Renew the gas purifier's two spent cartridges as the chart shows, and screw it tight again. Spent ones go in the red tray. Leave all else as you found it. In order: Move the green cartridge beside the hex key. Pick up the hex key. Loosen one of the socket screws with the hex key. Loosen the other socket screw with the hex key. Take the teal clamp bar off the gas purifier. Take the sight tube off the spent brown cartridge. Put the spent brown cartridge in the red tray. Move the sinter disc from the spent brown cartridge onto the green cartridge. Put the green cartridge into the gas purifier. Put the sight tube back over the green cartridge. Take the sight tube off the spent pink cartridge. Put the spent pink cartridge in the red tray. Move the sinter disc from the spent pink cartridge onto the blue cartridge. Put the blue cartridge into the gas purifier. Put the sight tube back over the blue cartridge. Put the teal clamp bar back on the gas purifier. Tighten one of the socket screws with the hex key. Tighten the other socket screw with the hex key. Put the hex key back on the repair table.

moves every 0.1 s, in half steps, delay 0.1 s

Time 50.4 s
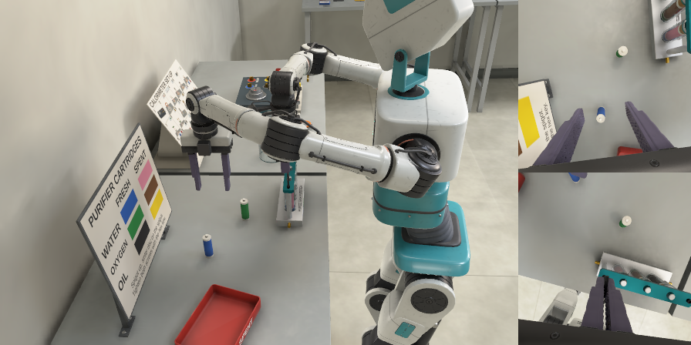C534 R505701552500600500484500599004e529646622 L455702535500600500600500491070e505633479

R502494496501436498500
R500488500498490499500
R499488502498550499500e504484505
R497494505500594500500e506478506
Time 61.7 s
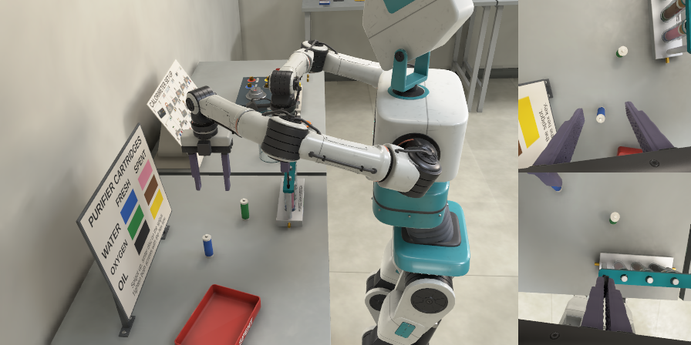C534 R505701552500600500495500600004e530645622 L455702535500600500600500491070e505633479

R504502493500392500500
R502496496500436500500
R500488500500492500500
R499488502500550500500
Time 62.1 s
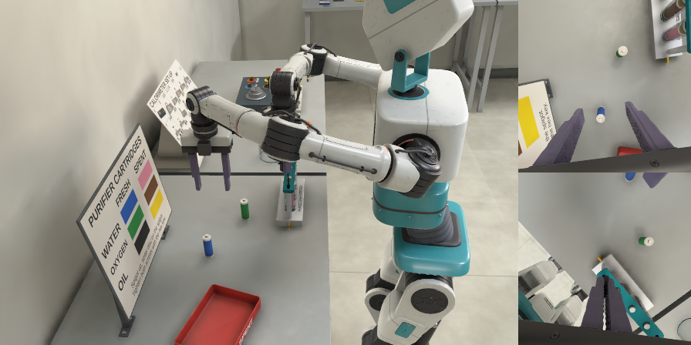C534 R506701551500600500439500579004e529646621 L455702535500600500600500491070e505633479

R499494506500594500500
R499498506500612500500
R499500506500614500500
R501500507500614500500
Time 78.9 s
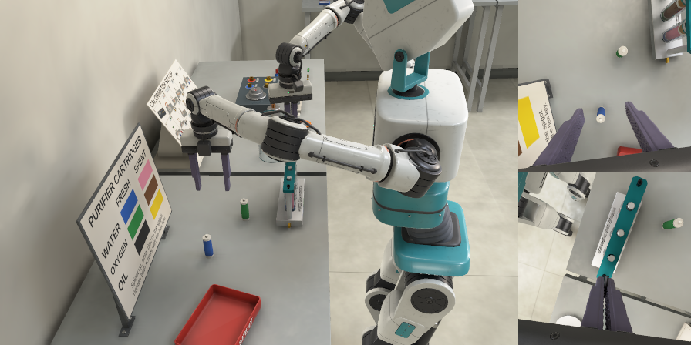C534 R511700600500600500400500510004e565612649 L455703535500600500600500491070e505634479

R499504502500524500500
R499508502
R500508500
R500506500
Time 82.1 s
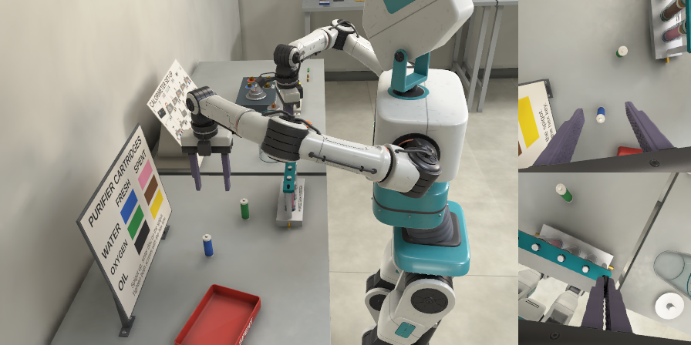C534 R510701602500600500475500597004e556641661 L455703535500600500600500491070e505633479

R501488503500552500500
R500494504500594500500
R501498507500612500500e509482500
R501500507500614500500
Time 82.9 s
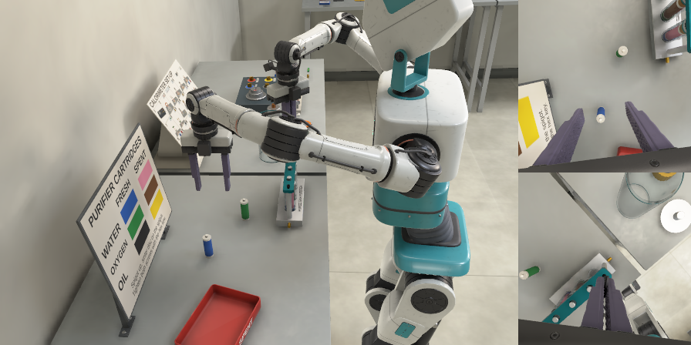C534 R511699604500600500593500537005e560634661 L455703535500600500600500491070e505633479

R506500501500614500500
R507500499500616500500
R506500497500616500500e509478496
R506502497500616500500
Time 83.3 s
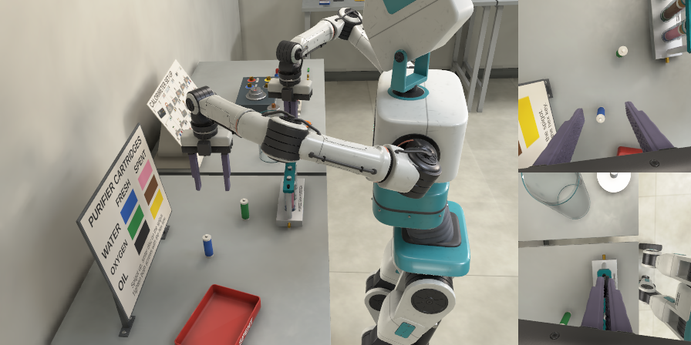C534 R512700604500600500592500462005e561632661 L455702535500600500600500491070e505633479

R505500496500616500500
R505500496500614500500e507474490
R503500495500614500500
R501500494500616500500
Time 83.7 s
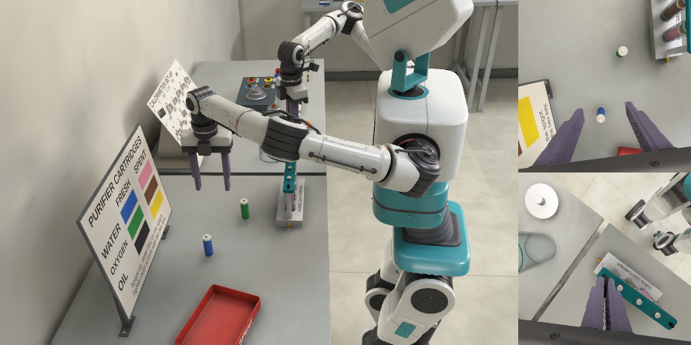C534 R513700603500600500530500405005e563626659 L455702535500600500600500491070e505633479

R499500493500616500500e503472481
R498500492502616501500
R497498494502614501500
R496500495500614500500
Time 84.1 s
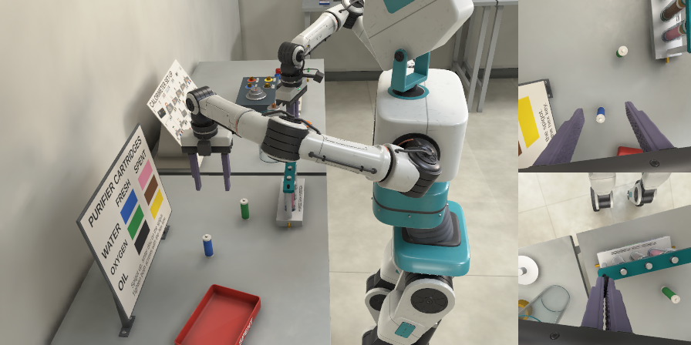C534 R513700601500600500437500423005e564619655 L455702535500600500600500491070e505633479

R495500497500616500500e506470476
R495500497500616500500
R493500496500614500500
R494500499500606500500
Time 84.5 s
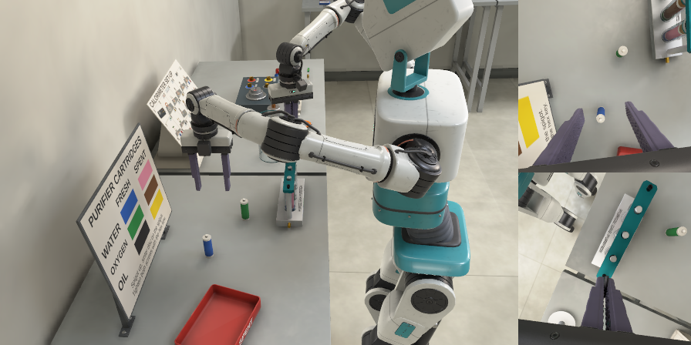C534 R512700600500600500401500489005e565614651 L455702535500600500600500491070e505633479

R495502502500566500500
R499504502500524500500
R500508500
R500508500
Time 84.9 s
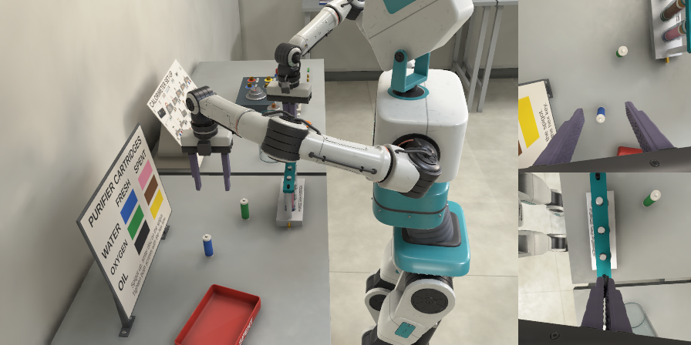C534 R511701600500600500404500529004e565611648 L455702535500600500600500491070e505633479

R500506500
hold
hold
R503502499500452500500e500508509
R506502501500402500500
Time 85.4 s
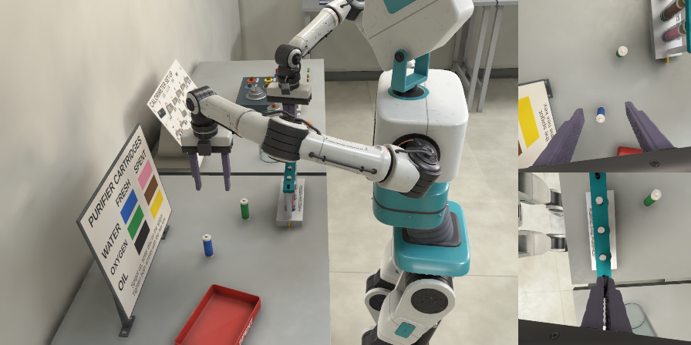C534 R511701600500600500403500524004e565611648 L455702535500600500600500491070e505633479

R508502502500384500500
R507502504498382499500
R506502506498382499500e496530525
R504502505500384500500e496526520
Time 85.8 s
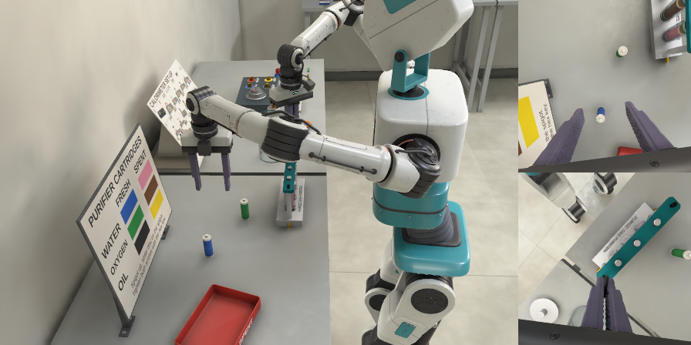C534 R513701601500600500419500442004e564617653 L455702535500600500600500491070e505633479

R503502506500384500500
R502502508500384500500
R501502507500384500500e498526517
R499502506500384500500
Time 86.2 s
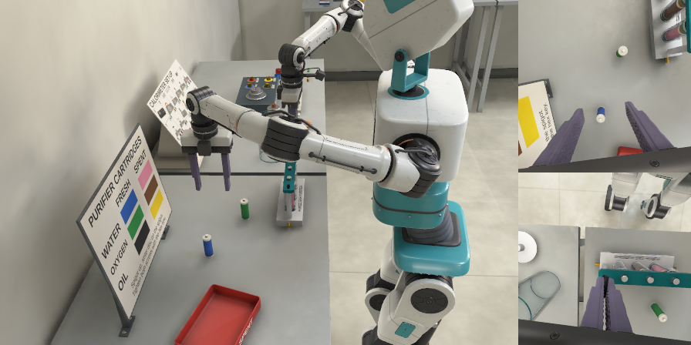C534 R513701602500600500504500400004e563625658 L455702535500600500600500491070e505633479

R496502507500384500500
R496502507498384499500e495524509
R494502506498384499500e494520506
R494502503500384500500e493520505
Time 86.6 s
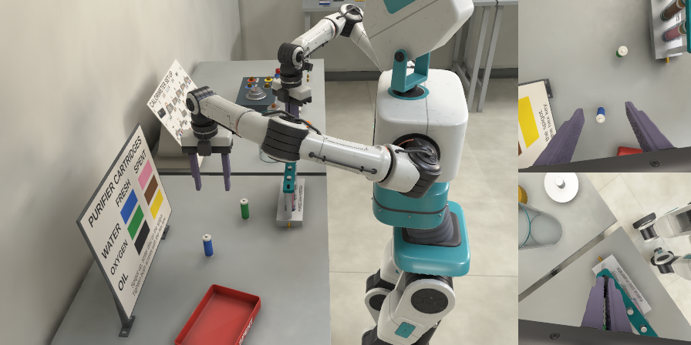C534 R513701604500600500573500431004e562629660 L455703535500600500600500491070e505633479

R493502501500384500500
R493502501500384500500
R494502499500384500500e493518505
R492502498500384500500
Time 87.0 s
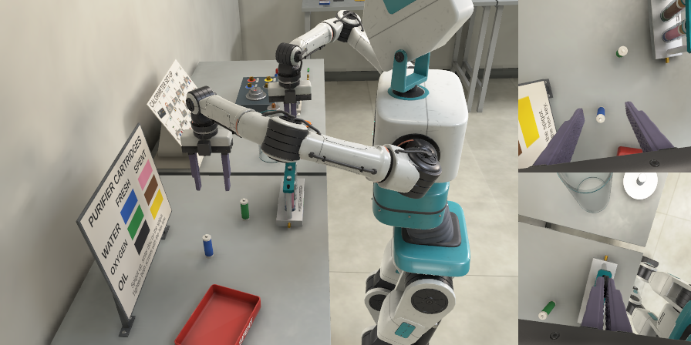C534 R511701604500600500599500513004e560634661 L455702535500600500600500491070e505633479

R493502496500382500500
R494502494498382499500e489516499
R497502494498384499500e492512498
R498502492500384500500
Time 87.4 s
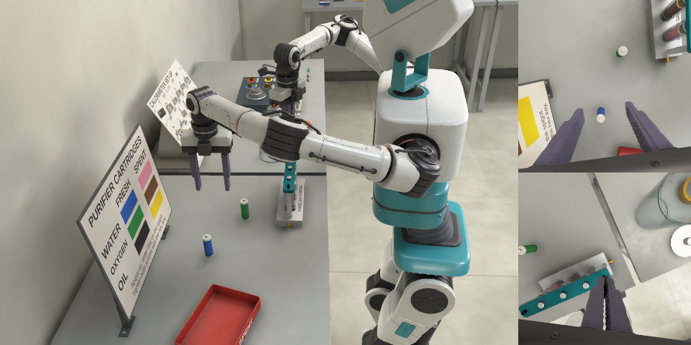C534 R510701603500600500552500585004e558637661 L455702535500600500600500491070e505633479

R499502493500384500500
R501500494500394500500e492510498
R500494496500438500500
R501488498500490500500
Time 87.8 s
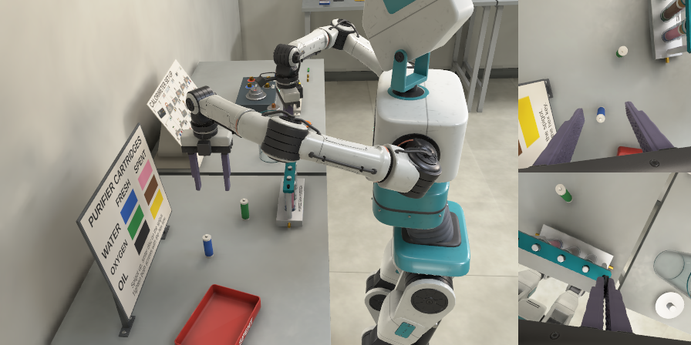C534 R510701602500600500474500596004e556640660 L455702535500600500600500491070e505633479

R501488503500550500500
R499494506500594500500
R501498507500612500500e511482501
R501500507500614500500
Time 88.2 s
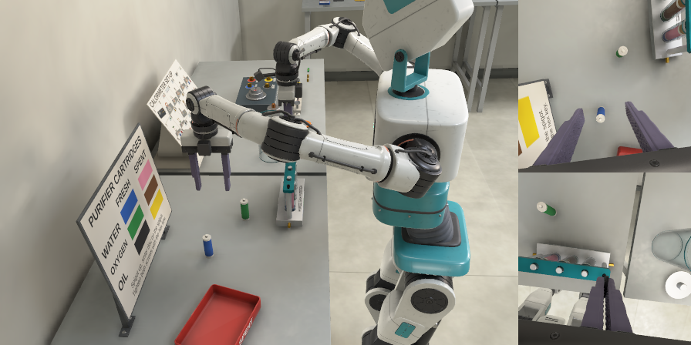C534 R510699603500600500531500595005e557637660 L455702535500600500600500491070e505633479

R503500506500616500500
R504500505500616500500e512482502
R507500504500614500500
R508500502500614500500
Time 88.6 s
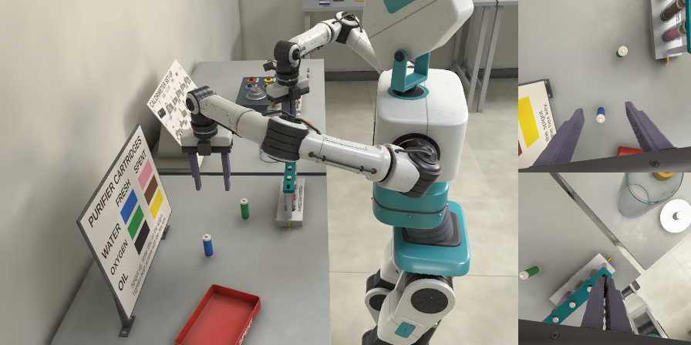C534 R511699604500600500588500547005e559635661 L455702535500600500600500491070e505633479

R506500501500616500500e513480498
R507500499500616500500
R506500497500614500500
R506500497502614501500e508476493
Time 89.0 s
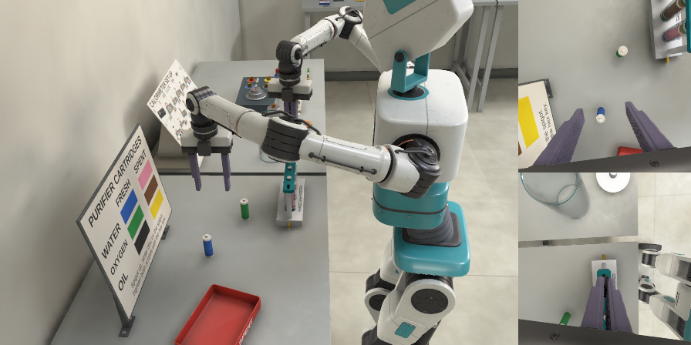C534 R512699604500600500592500462005e561631660 L455703535500600500600500491070e505634479

R505500496500616500500
R504500493500616500500
R503500495500616500500e507474488
R501500494502614501500
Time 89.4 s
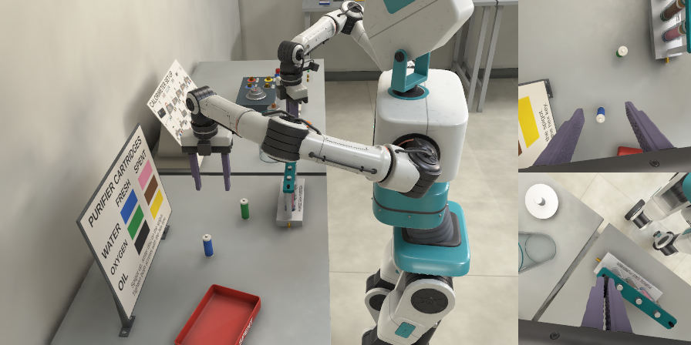C534 R513699603500600500530500404005e563626659 L455702535500600500600500491070e505633479

R499500493502614501500
R499500493500616500500e505472482
R497500494500616500500
R496500495500616500500
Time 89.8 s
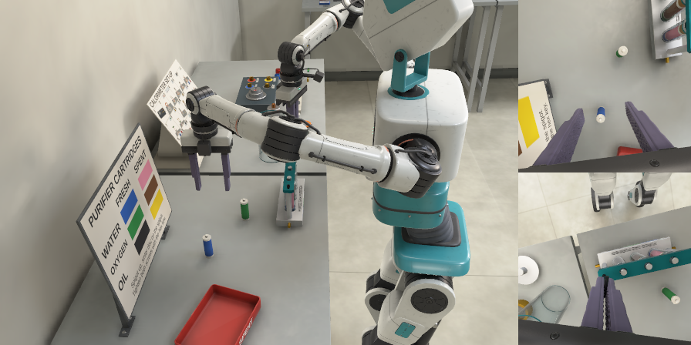C534 R513699601500600500445500416005e564620655 L455702535500600500600500491070e505633479

R494500494500614500500e506470476
R493500496500614500500e508466472
R494500499502616501500
R495500502502608501500
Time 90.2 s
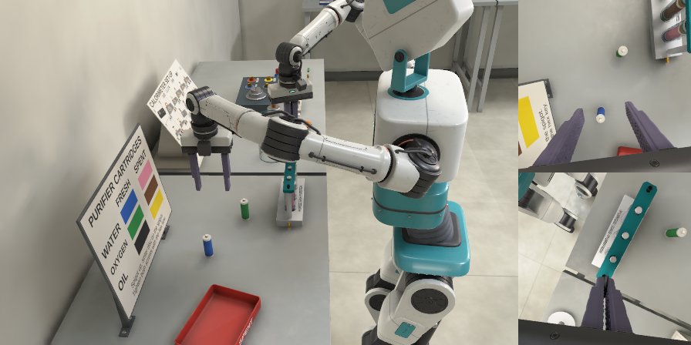C534 R512700600500600500401500488005e565613650 L455702535500600500600500491070e505633479

R496502500500566500500
R498504499500522500500
R500506500500504500500
R502508501
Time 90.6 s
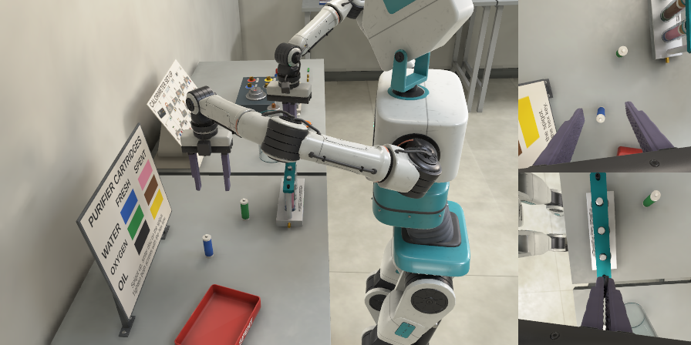C534 R511700600500600500404500529004e566610646 L455702535500600500600500491070e505633479

R500506500
hold
hold
R503502499500450500500
R506502501500402500500
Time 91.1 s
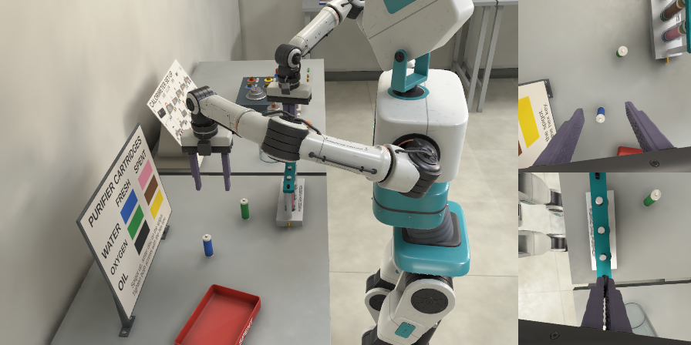C534 R511701600500600500404500529004e565610646 L455702535500600500600500491070e505633479

R508502502498386499500
R507502504498384499500e495530527
R507502504500382500500e497528523
R504502505500382500500e495530522
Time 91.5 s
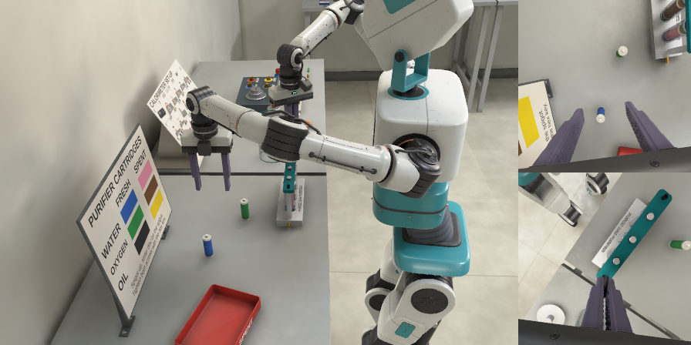C534 R513701601500600500418500442004e564618653 L455702535500600500600500491070e505633479

R503502506498384499500
R502502508498384499500
R501502507500384500500e496526516
R499502506500384500500
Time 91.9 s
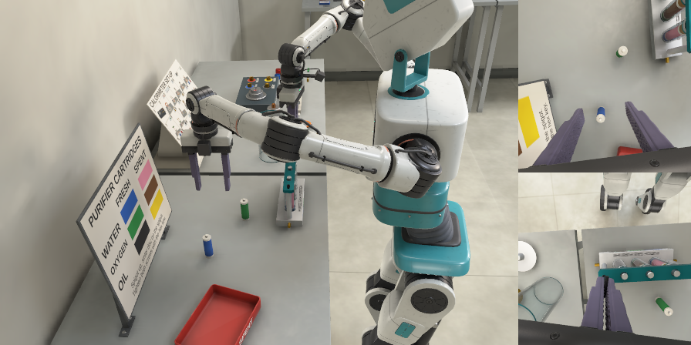C534 R513701602500600500482500402004e563623657 L455702535500600500600500491070e505633479

R497502505500384500500
R496502507498384499500e494524511
R495502504498384499500e495520509
R494502503500384500500
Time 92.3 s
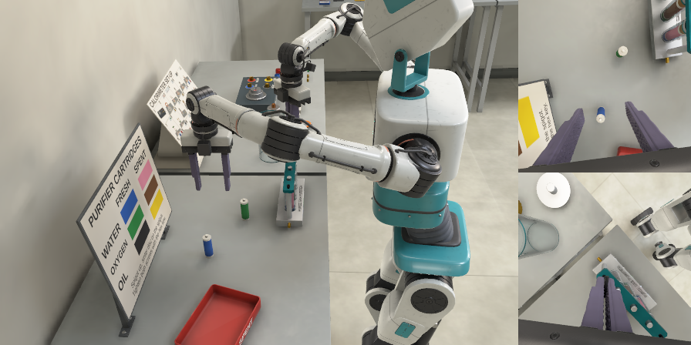C534 R513701603500600500565500424004e562628660 L455702535500600500600500491070e505633479

R493502501500384500500
R493502501500384500500e491522504
R494502499498382499500
R493502496498382499500e491514500
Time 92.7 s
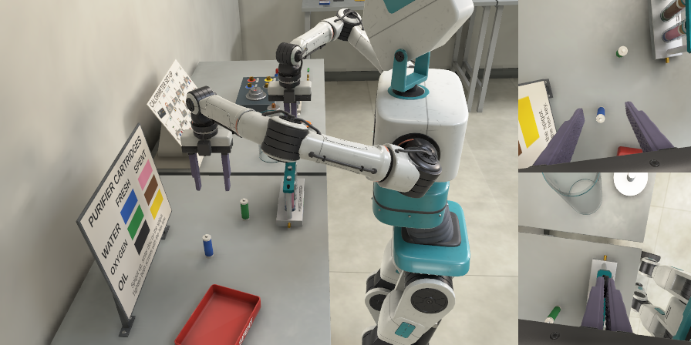C534 R511701604500600500599500513004e560634661 L455703535500600500600500491070e505633479

R494502494500384500500
R494502494500384500500
R497502494500384500500
R498502492498384499500e491514500
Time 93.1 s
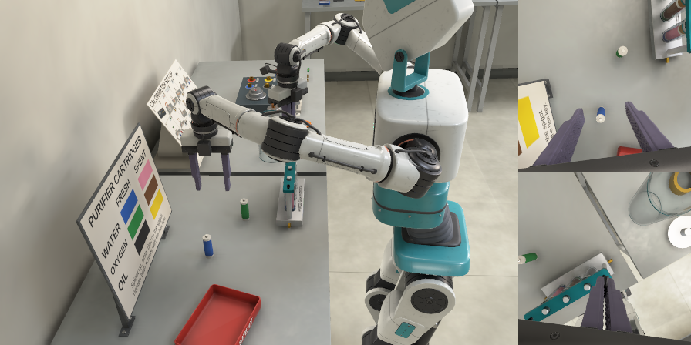C534 R510701603500600500562500579004e558636661 L455702535500600500600500491070e505633479

R499502493498384499500
R499500493500392500500
R500494496500436500500
R501488498500492500500
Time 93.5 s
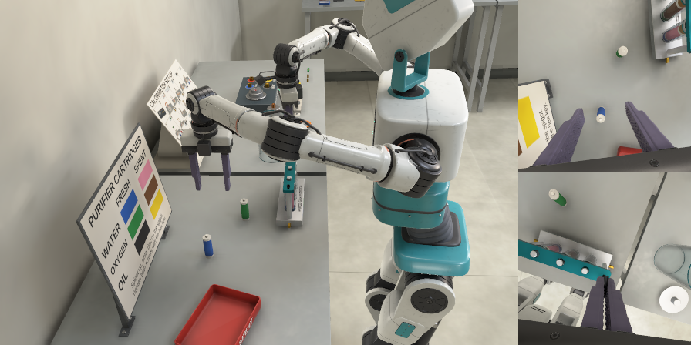C534 R510701602500600500481500598004e556640661 L455702535500600500600500491070e505633479

R501488503500550500500e507484499
R499494506500594500500e511482501
R501498507500612500500
R503500506500616500500e511482501
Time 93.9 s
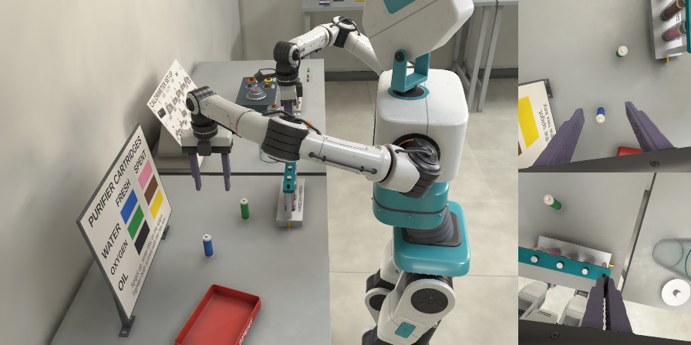C534 R510699602500600500510500600005e557638660 L455702535500600500600500491070e505633479

R503500506500616500500
R504500505500614500500
R507502504500614500500e512482499
R506500501500616500500e514478499
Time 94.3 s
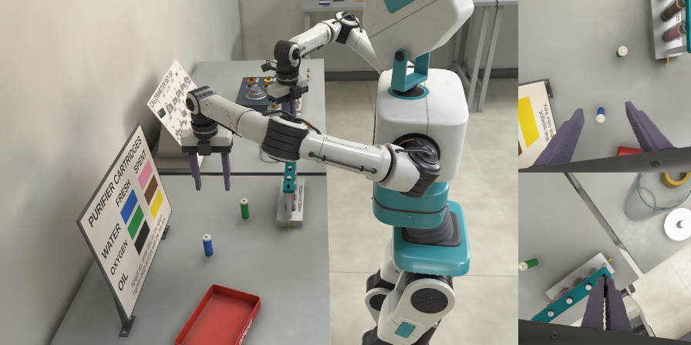C534 R511699604500600500583500556005e559635661 L455702535500600500600500491070e505633479

R506498501500616500500
R507500499500614500500
R505502498500614500500e509478496
R506500497500616500500
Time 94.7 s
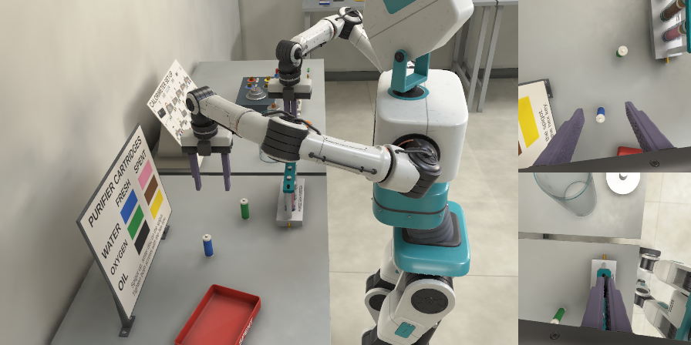C534 R512699604500600500593500462005e562629660 L455702535500600500600500491070e505633479

R506500494500616500500
R503500495502614501500e507474488
R503500495502614501500
R502500492500616500500
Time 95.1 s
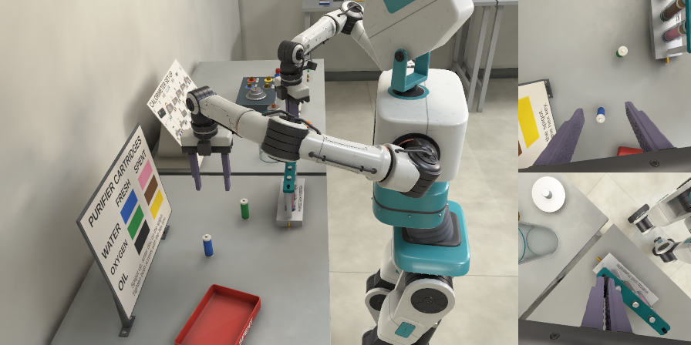C534 R513699603500600500540500408005e563625658 L455703535500600500600500491070e505633479

R499500493500616500500e505472482
R497500494500616500500
R497500494500616500500
R496500495500614500500e505470478
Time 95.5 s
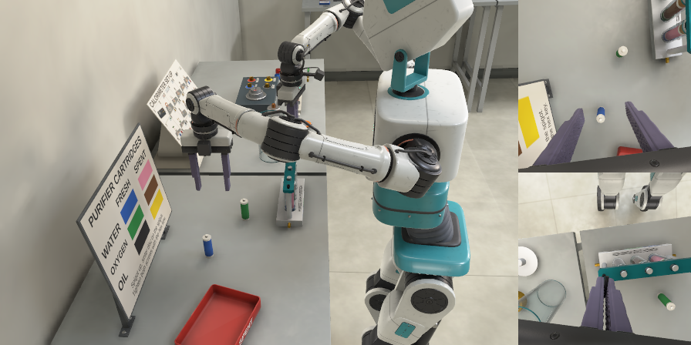C534 R513699601500600500445500416005e564618654 L455702535500600500600500491070e505633479

R495500497500614500500
R495500497502616501500e503478481
R494500499502616501500e499488486
R494500499500606500500
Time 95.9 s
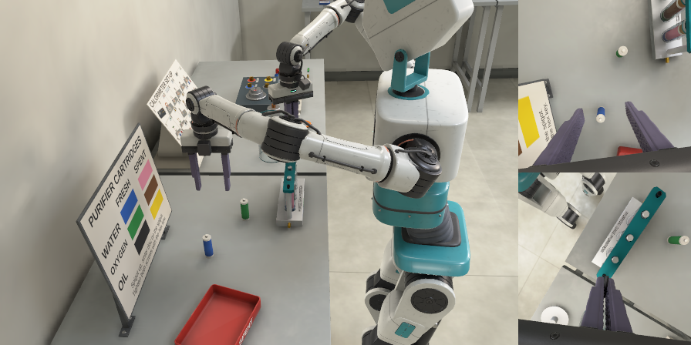C534 R512699600500600500402500478005e565614650 L455702535500600500600500491070e505633479

R496502500498566499500
R497504501500524500500
R500506500
R500508500
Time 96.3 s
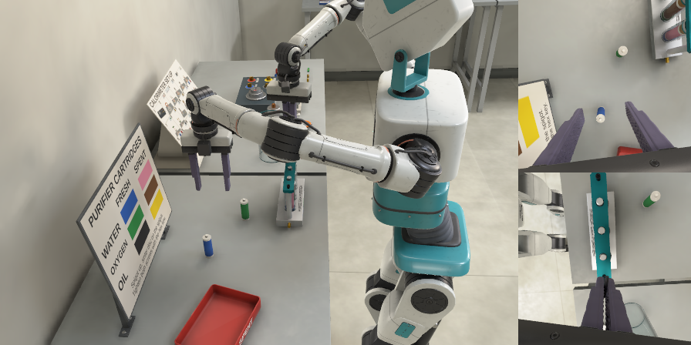C534 R511700600500600500404500529004e565612648 L455702535500600500600500491070e505633479

R500506500
hold
hold
R504502500500452500500
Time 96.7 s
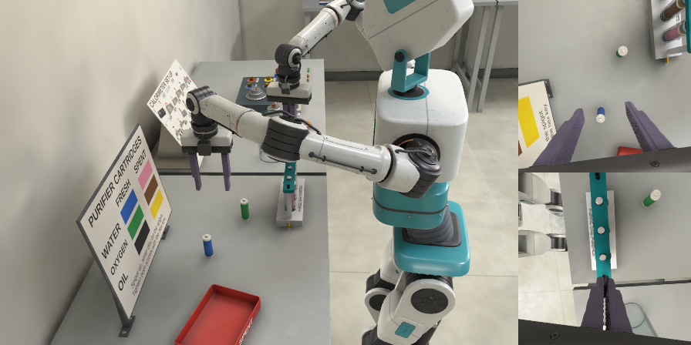C534 R511701600500600500404500529004e565612648 L455702535500600500600500491070e505633479

R506502501500404500500
R506502501498388499500
R505502503498388499500e495528522
R505502503500388500500
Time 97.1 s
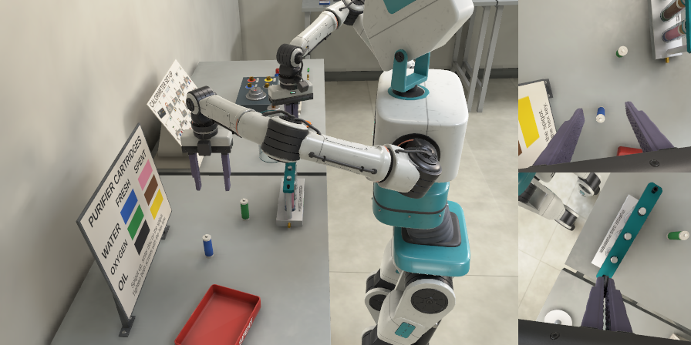C534 R512701600500600500407500463004e564617652 L455702535500600500600500491070e505633479

R504502505500388500500
R503502506498388499500
R502502508498386499500e500526518
R501502507500386500500
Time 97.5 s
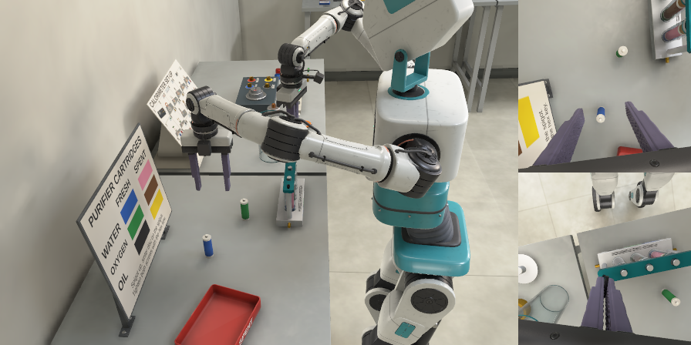C534 R513701602500600500467500406004e563623656 L455702535500600500600500491070e505633479

R499502506500388500500
R498502508500388500500
R496502507498388499500e496522512
R495502504500388500500e496516507
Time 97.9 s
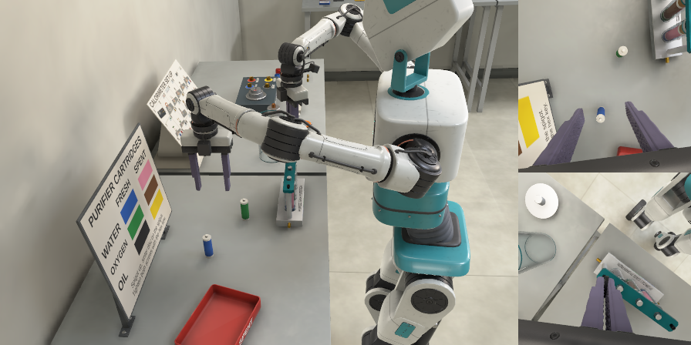C534 R513701603500600500550500413004e562628659 L455702535500600500600500491070e505633479

R494502503500388500500
R494502503500388500500
R493502501498388499500e493520505
R493502501498388499500
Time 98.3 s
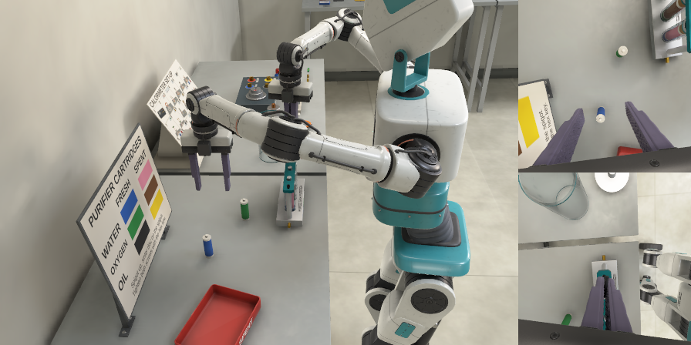C534 R512701604500600500598500480004e561633661 L455702535500600500600500491070e505633479

R492502498500386500500
R493502496500386500500e491514500
R494502494500388500500e492510498
R496502495500388500500e491514500
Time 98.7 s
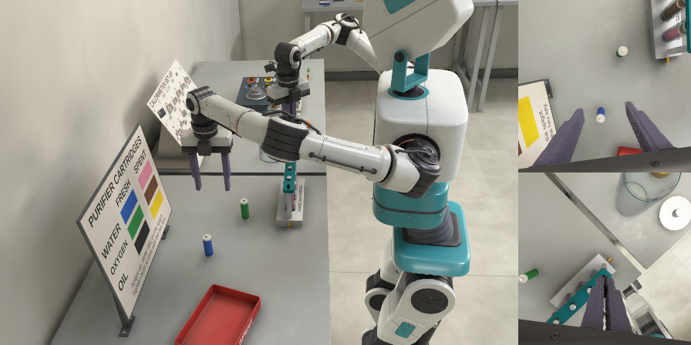C534 R510701603500600500579500562004e559636661 L455702535500600500600500491070e505633479

R497502494500388500500
R498502495500388500500
R499502493500388500500e492512498
R501502494500388500500
